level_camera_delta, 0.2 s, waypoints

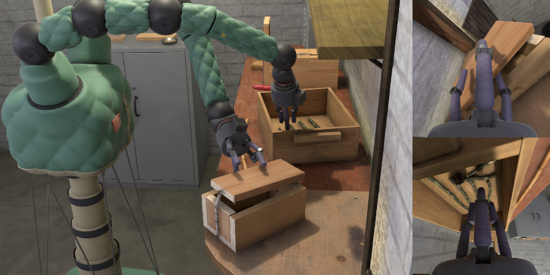R 218 657 1435, 11 95 28, -93 20 -32, 31. L 69 619 1084, 25 22 -94, -95 25 -19, 68. Camera 762, -2 44 90, 100 5 0

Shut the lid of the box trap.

R487452491501500501529 L501503495520500505499
